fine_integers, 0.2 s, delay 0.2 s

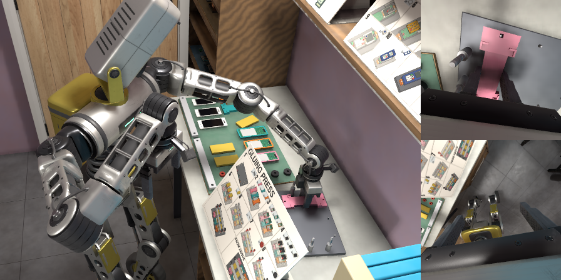R 307 -149 419, 0 0 -100, 0 -100 0, 110. L 581 324 34, 1 1 -100, 57 -82 0, 37. Base. Camera 730 -778 1211, -33 68 -66, 88 47 5
30709,-14926,41892,-31415,3,5,11000,58104,32357,3411,-29965,-9282,-122,3706,0,0,0

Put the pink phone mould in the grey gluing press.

30677,-14940,41903,-31416,0,1,11000,58076,32358,2771,-29963,-9316,-141,2716,-24,8,-3
